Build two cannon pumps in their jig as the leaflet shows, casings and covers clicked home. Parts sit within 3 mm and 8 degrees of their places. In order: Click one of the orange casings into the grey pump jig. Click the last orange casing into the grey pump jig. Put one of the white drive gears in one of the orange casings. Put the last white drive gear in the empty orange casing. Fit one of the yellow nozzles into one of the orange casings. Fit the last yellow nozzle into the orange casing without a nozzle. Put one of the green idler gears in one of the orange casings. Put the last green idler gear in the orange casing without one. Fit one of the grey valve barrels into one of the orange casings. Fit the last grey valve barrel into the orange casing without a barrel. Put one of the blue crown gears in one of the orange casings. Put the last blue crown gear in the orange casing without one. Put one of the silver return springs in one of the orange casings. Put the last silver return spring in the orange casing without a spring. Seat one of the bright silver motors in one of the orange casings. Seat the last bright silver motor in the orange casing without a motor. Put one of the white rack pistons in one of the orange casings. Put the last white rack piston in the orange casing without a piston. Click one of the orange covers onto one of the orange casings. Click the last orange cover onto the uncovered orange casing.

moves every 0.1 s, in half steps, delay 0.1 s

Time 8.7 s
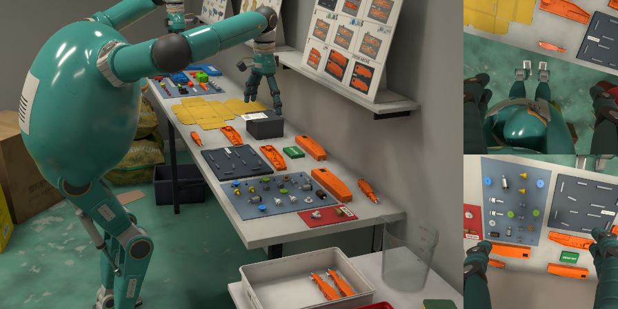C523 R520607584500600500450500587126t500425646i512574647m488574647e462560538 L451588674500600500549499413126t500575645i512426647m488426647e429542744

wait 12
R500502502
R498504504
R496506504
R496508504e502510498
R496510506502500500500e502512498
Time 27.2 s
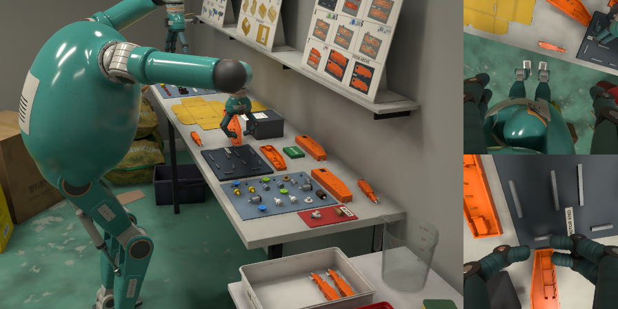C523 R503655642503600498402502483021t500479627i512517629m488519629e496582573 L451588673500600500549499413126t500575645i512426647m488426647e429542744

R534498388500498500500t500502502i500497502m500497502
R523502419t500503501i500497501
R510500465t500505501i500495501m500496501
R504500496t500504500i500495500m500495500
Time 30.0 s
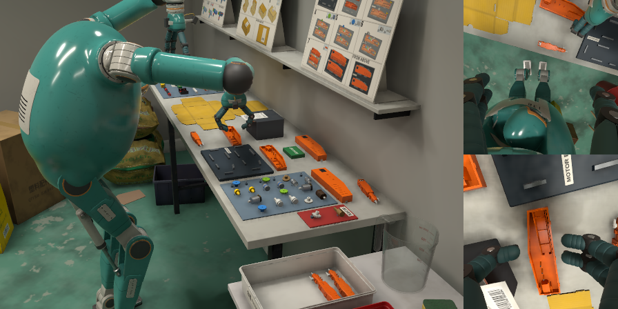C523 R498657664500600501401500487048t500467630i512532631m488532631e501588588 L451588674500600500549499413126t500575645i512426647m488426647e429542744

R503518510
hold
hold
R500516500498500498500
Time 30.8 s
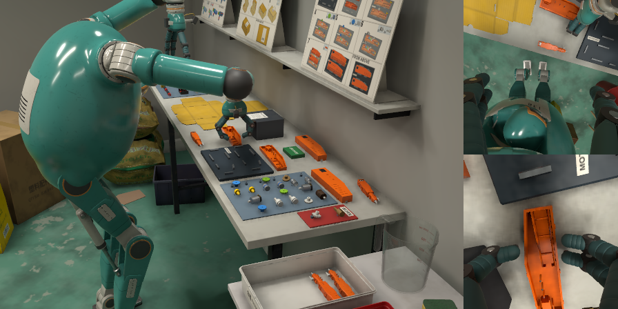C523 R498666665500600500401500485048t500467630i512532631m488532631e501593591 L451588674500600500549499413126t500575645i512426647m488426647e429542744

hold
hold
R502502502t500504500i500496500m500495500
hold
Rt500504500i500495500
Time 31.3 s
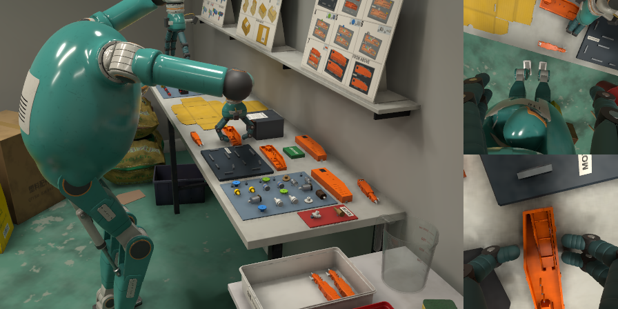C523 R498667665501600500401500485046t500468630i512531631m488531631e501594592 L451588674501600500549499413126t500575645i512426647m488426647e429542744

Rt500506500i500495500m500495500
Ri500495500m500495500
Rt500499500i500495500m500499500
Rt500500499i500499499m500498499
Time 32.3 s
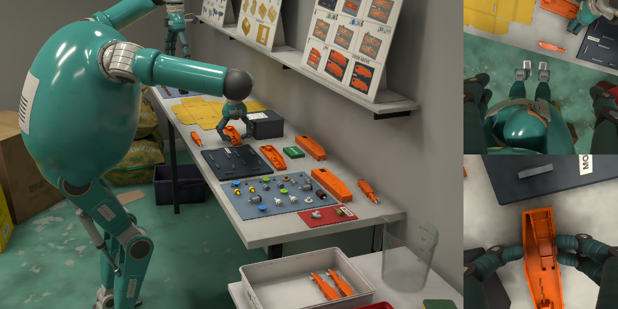C523 R498666665500600500401500485036t500472630i512524631m488526631e501594592 L451588674500600500549499413126t500575645i512426647m488426647e429542744

R504462466500502496500
R513458445
R522458427500500498500t500506497i500496498m500494498
R527468410498498498500
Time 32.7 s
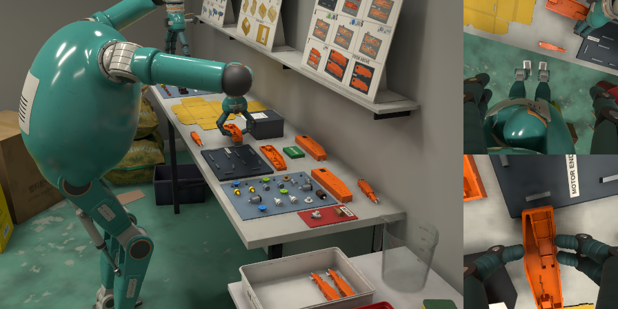C523 R500658658502600500401502486036t500472630i512524631m488526631e500588584 L451588674500600500549499413126t500575645i512426647m488426647e429542744

R528482402t500507497i500495498
R528492398498496500500
R528498396
R528504398498496500500
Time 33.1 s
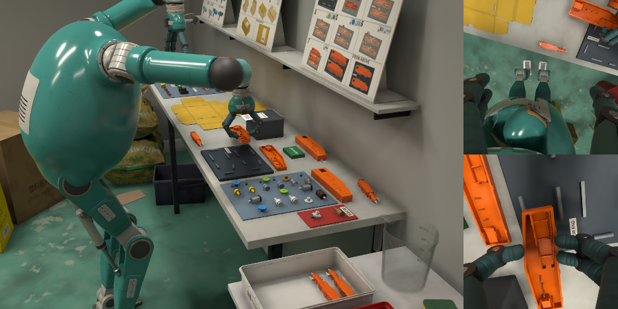C523 R506654638504600499401503484036t500472630i512524630m488526631e493579566 L451588674500600500549499413126t500575645i512426647m488426647e429542744

R527508404
R521514419500498502500
R516520435500498502500
R511520453500498502500
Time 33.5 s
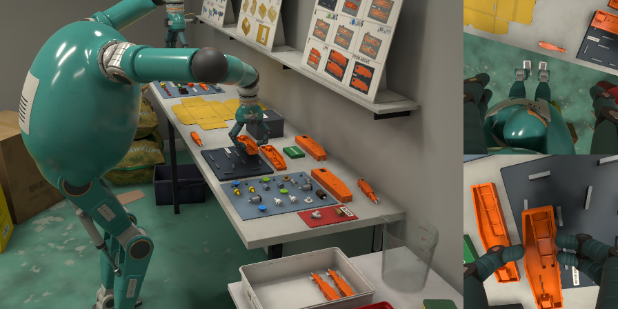C523 R512655617503600498402503482036t500472630i512524630m488526631e483571553 L451588674501600500549499413126t500575645i512426647m488426647e429542744

R508518467
R505510482
R502504494
hold
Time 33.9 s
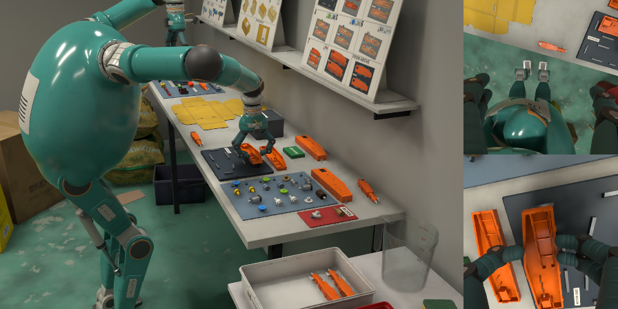C523 R513659609502600499402502481036t500472630i512524630m488526631e480569550 L451588674500600500549499413126t500575645i512426647m488426647e429542744

hold
R496502502502498506500t500510496i500493498m500491497
R492506504505496512500t500515493i500489496m500487495
R492510504505498514500
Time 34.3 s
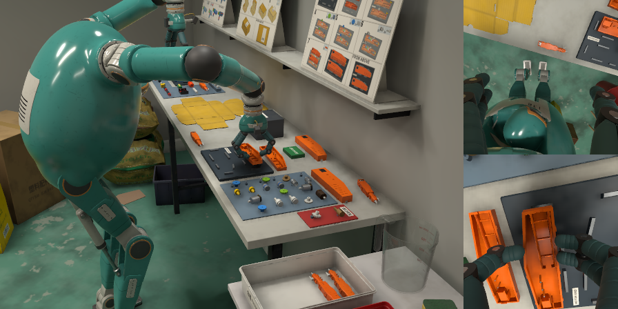C523 R513659610499600500402499480036t500472630i512524631m488526631e480569550 L451588674501600500549499413126t500575645i512426647m488426647e429542744

R492512502503498512500t500516492i500487495m500486494
R496514500
R500516500t500517491i500487494m500485494e506502506
R500516500
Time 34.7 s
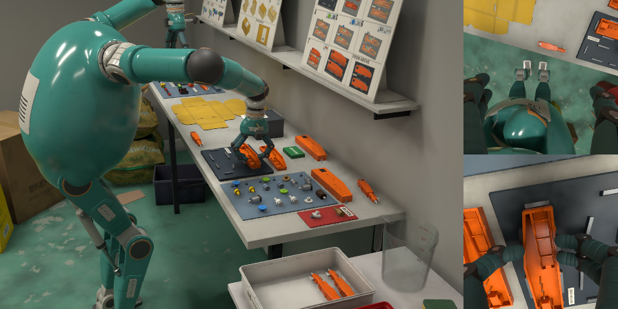C523 R512662610493600501402493479035t500472630i512524631m488526631e481571551 L451588674500600500549499413126t500575645i512426647m488426647e429542744

R500516500t500518491i500486493
R498520500i500485492m500483493
R498524500
R498530500
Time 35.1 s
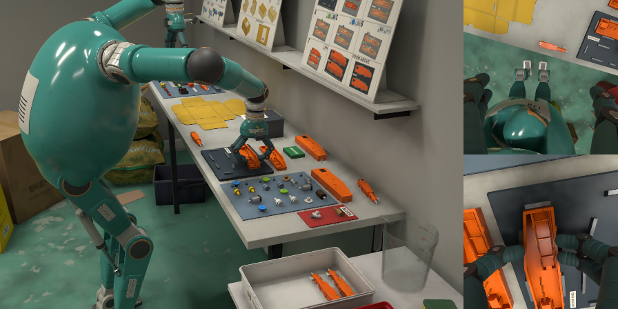C523 R512663610494600502402494479036t500473629i512525631m488527631e482571552 L450588674501600500549499413126t500575645i512426647m488426647e429542744

R498532498t500519492i500483493m500482493
hold
hold
R498520498t500520492i500482493m500480493
R498510498498500502500
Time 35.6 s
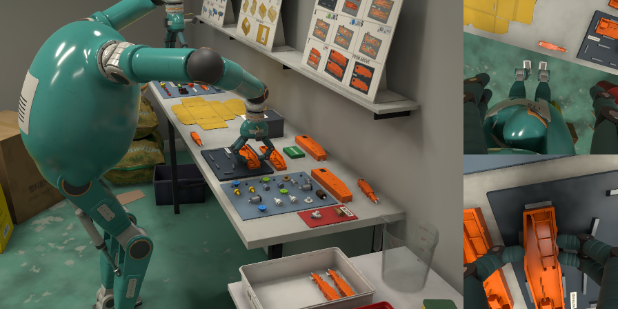C523 R512664610494600502402494479036t500473628i512525630m488527630e482571552 L450588674501600500549499413126t500575645i512426647m488426647e429542744

R498502498t500521491i500481493m500480492
R498496498
R498496500
R498496500t500522489i500481490m500480490
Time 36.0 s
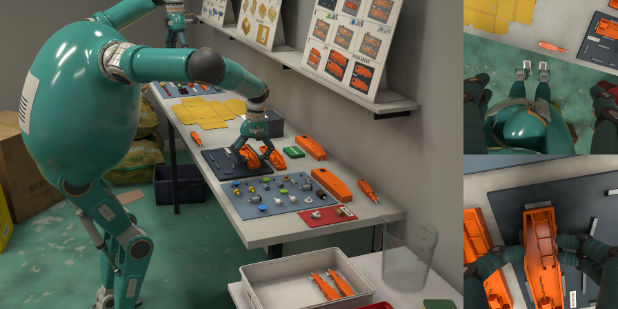C523 R512663610493600502402493479035t500473629i512524631m488527632e482571552 L451588674500600500549499413126t500575645i512426647m488426647e429542744

hold
hold
R498496500
R498494498
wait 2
Rt500512495i500490496m500489496
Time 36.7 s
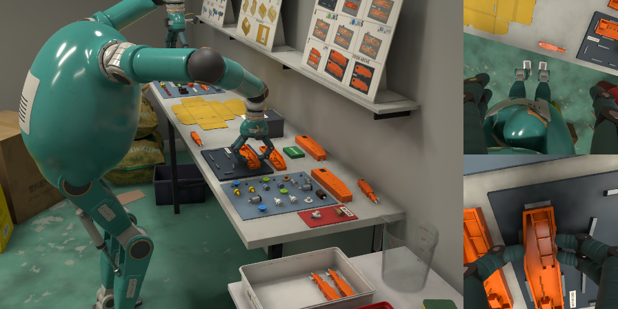C523 R512663610494600501402494479035t500473630i512524632m488526632e481571551 L451588674500600500549499413126t500575645i512426647m488426647e429542744

Rt500500499i500499500m500499500
Rt500498500i500502500m500502500
Rt500497500i500504500m500504500
Rt500496500i500506500m500506500
Rt500495500i500508499m500506499
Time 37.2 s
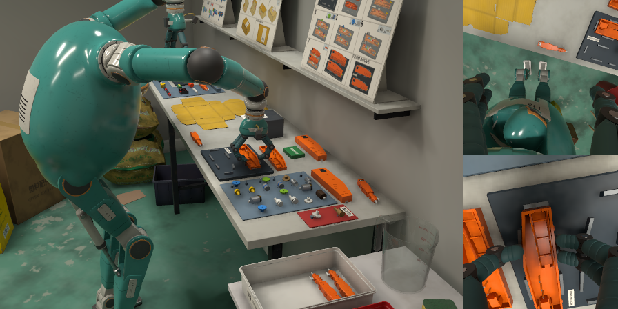C523 R511662610493600501402493479040t500470630i512526632m488528632e481570551 L451588674501600500549499413126t500575645i512426647m488426647e429542744

Ri500506499m500504499
Rt500498500i500503499m500502499
R500496502m500500499
R500488502
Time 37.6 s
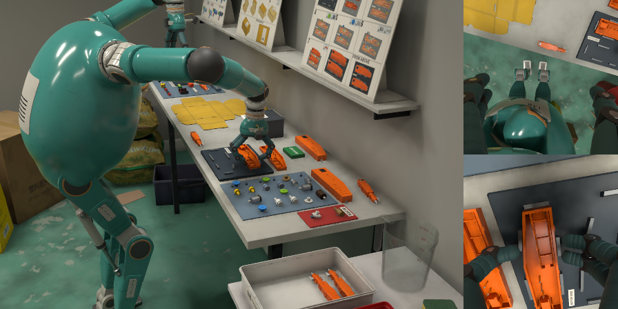C523 R511662610493600501402493479049t500466630i512532631m488533631e481570551 L451588674500600500549499413126t500575645i512426647m488426647e429542744

R494476508t500501500
R485464521500500498500
R468452544500500496500
R452442571500500494500
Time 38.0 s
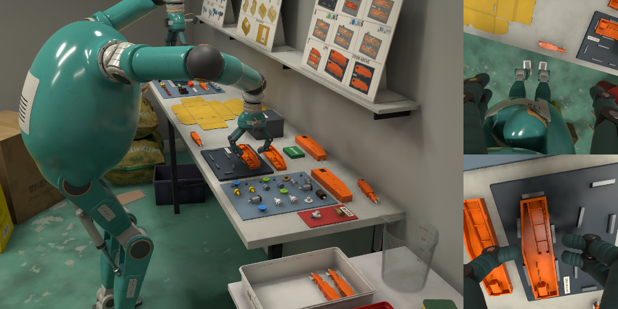C523 R509656613494600501402494479048t500467630i512532631m488532631e481569551 L451588674500600500549499413126t500575645i512426647m488426647e429542744

R443438585500500494500
R441442586500500494500
R448454573500500496500
R461466556498500498500e532508542
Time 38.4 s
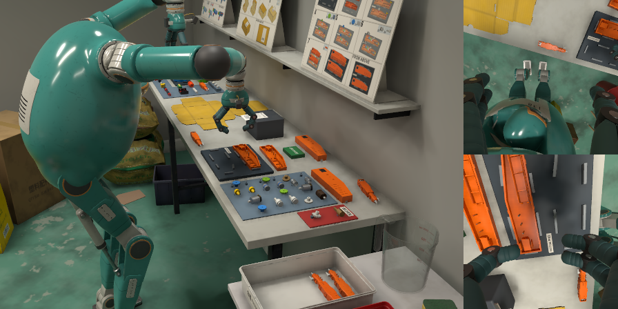C523 R497643631499600501402499479048t500467630i512532631m488532631e486569556 L451588674500600500549500413126t500575645i512426647m488426647e429542744

R476480535
R489492515500500500500
hold
hold
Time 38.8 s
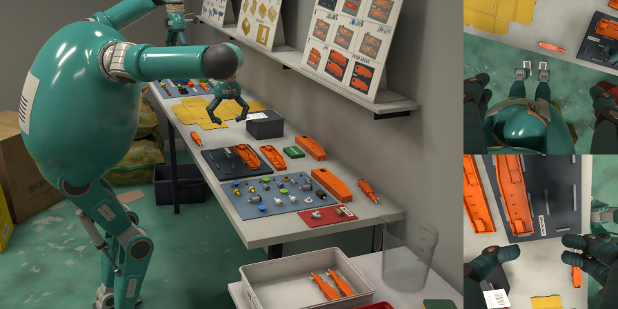C523 R493639637500600500402500479048t500467630i512532631m488532631e490571563 L451588674500600500549499413126t500575645i512426647m488426647e429542744

hold
B500499500
B500496498
B499491495
B498486493
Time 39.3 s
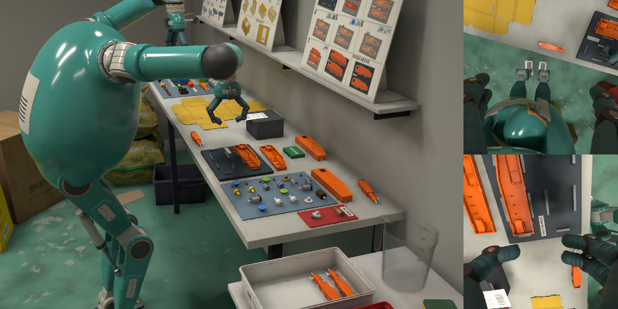C523 R493639637500600500402500479048t500467630i512532631m488532631e490571562 L451588673501600500549499413126t500575645i512426647m488426647e430542744

B497482491
B497478490
B497474488
B497471486
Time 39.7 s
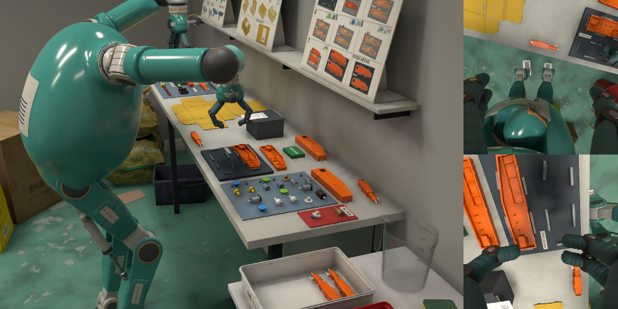C523 R495639626500600500402500482048t500467630i512532631m488532631e491571552 L454588664501600500547499412126t500575645i512426647m488426647e435542735

B496469484
B495466483
B495464483
B495463482
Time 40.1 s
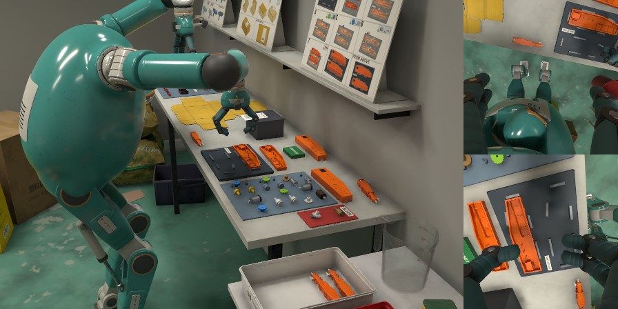C523 R500639608500600500401500486048t500467630i512532631m488532631e491571534 L460588648500600500543499410126t500575645i512426647m488426647e444542720

B495463482
B495463482
B495464482
B495465483
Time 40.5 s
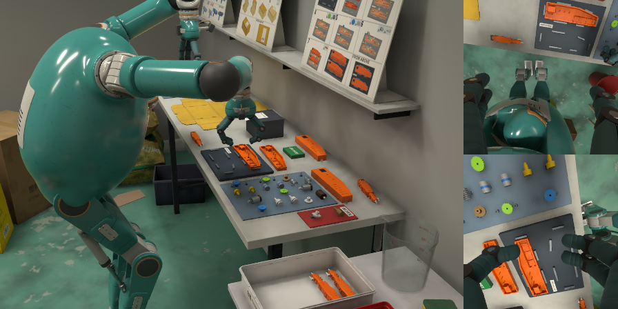C523 R503640586500600500400500492048t500467630i512532631m488532631e491571513 L466588628500600500538499407126t500575645i512426647m488426647e453542701

B496467484
B496470485
B497473486
B497476488
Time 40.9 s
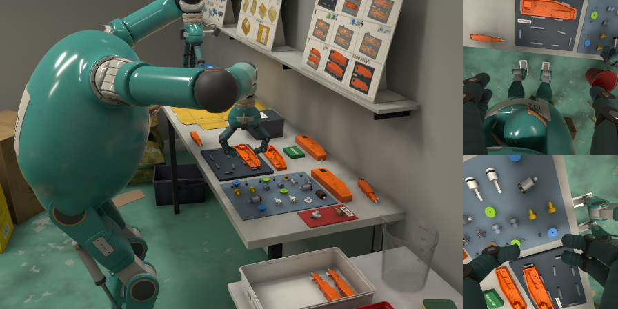C523 R505640566500600500400500497048t500467630i512532631m488532631e489571494 L470588610500600500533500406126t500575645i512426647m488426647e461542683

B497479490
B498483492
B499488494
B499492496
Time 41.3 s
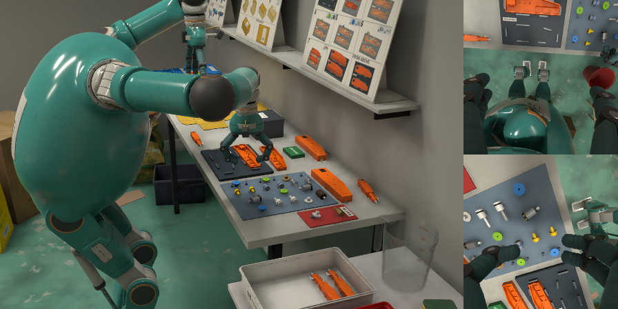C523 R506640554500600501400500500048t500467630i512532631m488532631e488571482 L473588598500600500530500405126t500575645i512426647m488426647e466542672

hold
hold
hold
hold
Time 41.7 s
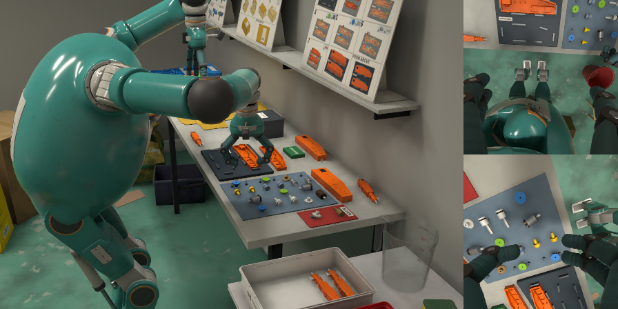C523 R506639551500600500400500501048t500467630i512532631m488532631e487571479 L473588596500600500529500404126t500575645i512426647m488426647e467542670

hold
hold
R507504520500498500500t500499501i500501501m500501501
R516508541500496500500
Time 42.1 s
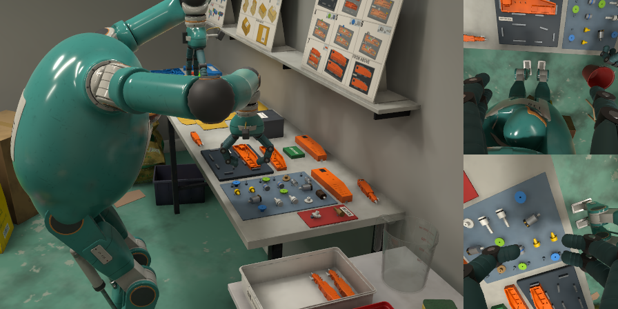C523 R506639551500600500400500501048t500467630i512532631m488532631e487571479 L473588596500600500529499404126t500575645i512426647m488426647e467542670

R526512565500494500500
R533516584500490500500
R540524606500488500500
R545530620500488500500
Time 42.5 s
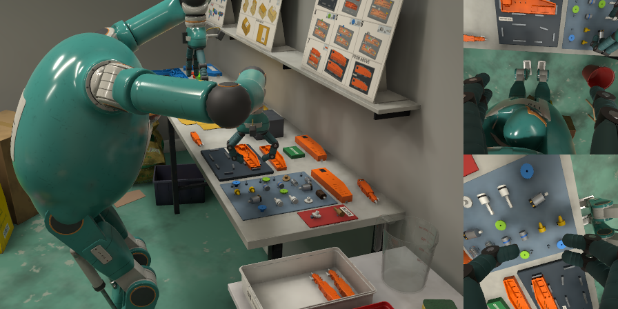C523 R511642564499600500400499496050t500466631i512533632m488533632e498578490 L473588596500600500529500404126t500575645i512426647m488426647e467542670

R547534627500488500500
R547534627500488500500e539530628
R547534625500486500500e527524629
R547536625502486500500e515524629
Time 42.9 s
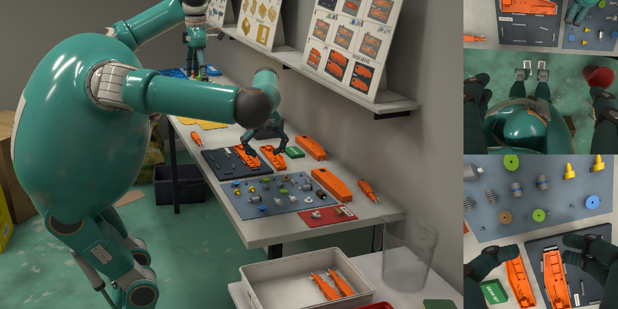C523 R521649591498600500401498486050t500466631i512533632m488533632e509587517 L473588596500600500529500404126t500575645i512426647m488426647e467542670

R541538616502490498500
R536536600502492498500
R526532577500492498500
R517526553500494496500
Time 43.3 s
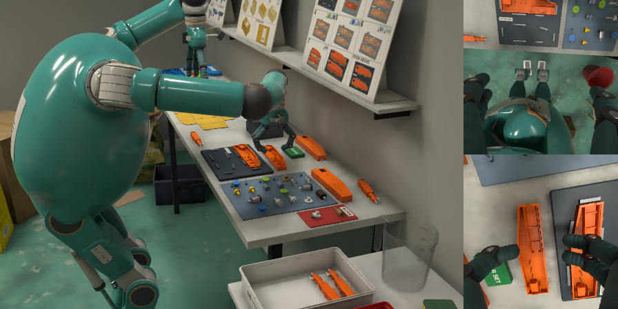C523 R530657616498600500402498478050t500466631i512533632m488533632e511592544 L473588596500600500529500404126t500575645i512426647m488426647e467542670

R510514527
hold
R502500500502500500500
hold
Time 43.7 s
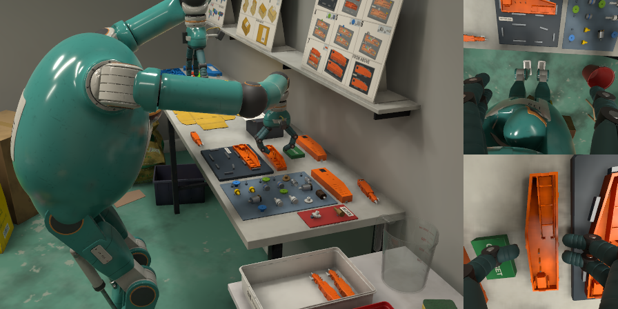C523 R532661623499600499403499475050t500466631i512533632m488533632e509594553 L473588596500600500529499404126t500575645i512426647m488426647e467542670

hold
R498516502500498500500
R496530504
R496532502500498500500
